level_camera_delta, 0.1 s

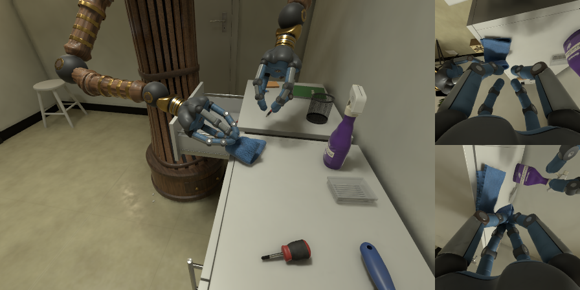R 41 348 525, 86 29 -42, -1 -82 -57, 1, tips 0 -15 178, 11 3 178, -2 6 182, -13 0 179. L 159 283 599, -26 77 -59, 87 45 21, 28, tips 0 24 179, 24 0 179, 0 -24 179, -24 0 179. Camera 1223, 0 59 81, 100 1 0

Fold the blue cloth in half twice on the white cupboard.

R503500508487495509499t500530478i458497464m502450458r544500463 L500500500500500500499i500501501m500500500r500500500
